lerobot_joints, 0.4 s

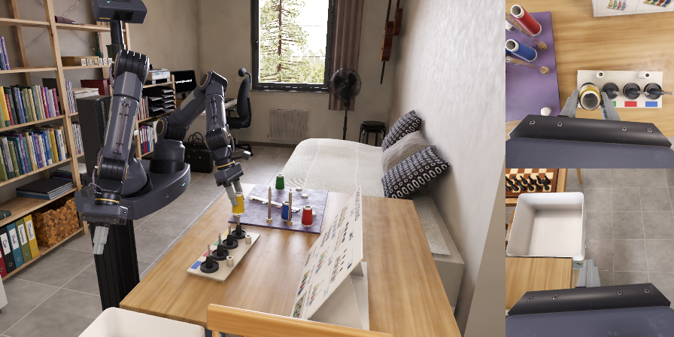R joints -11 27 -76 131 5 -5 26, 227 -543 955, 6 -53 -85, -99 -10 0, 0. L joints -32 60 18 82 -57 51 69, 494 -146 970, 33 -5 -94, -17 -99 0, 39. Torso joints 575. Base. Camera 865 -1249 1465, -26 91 -31, 96 28 0
{"right_j1.pos": -11.2, "right_j2.pos": 26.6, "right_j3.pos": -76.0, "right_j4.pos": 131.2, "right_j5.pos": 5.3, "right_j6.pos": -4.9, "right_j7.pos": 25.9, "right_grip.pos": 0, "left_j1.pos": -31.7, "left_j2.pos": 60.1, "left_j3.pos": 17.9, "left_j4.pos": 81.6, "left_j5.pos": -57.0, "left_j6.pos": 50.8, "left_j7.pos": 68.9, "left_grip.pos": 35, "t1.pos": 575.2, "forward.pos": 0.0, "left.pos": 0.0, "turn_left.pos": 0.0}

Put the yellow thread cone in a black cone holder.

{"right_j1.pos": -11.2, "right_j2.pos": 26.6, "right_j3.pos": -76.0, "right_j4.pos": 131.1, "right_j5.pos": 5.3, "right_j6.pos": -4.9, "right_j7.pos": 25.9, "right_grip.pos": 0, "left_j1.pos": -32.0, "left_j2.pos": 62.7, "left_j3.pos": 16.1, "left_j4.pos": 82.0, "left_j5.pos": -58.6, "left_j6.pos": 47.7, "left_j7.pos": 70.9, "left_grip.pos": 24, "t1.pos": 575.2, "forward.pos": 0.0, "left.pos": 0.1, "turn_left.pos": 0.0}
